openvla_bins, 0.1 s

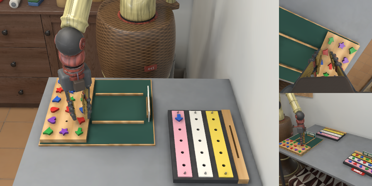R -199 65 1183, -1 76 64, -89 28 -35, 31. Base. Camera 871, 1 -77 -64

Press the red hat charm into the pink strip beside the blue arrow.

128 128 128 128 128 128 59 128 128 128
